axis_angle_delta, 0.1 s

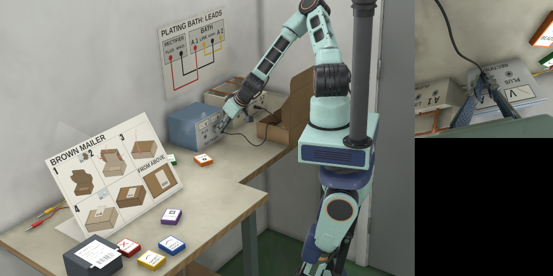R 498 -178 66, 58 -19 -79, 31 95 0, 12. Base. Camera -263 1684 993, 37 -82 -43, -93 -37 -8

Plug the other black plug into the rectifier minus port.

position: -0.1 0.0 -0.1; gripper: 3.6
base: 0.0 0.0 0.0
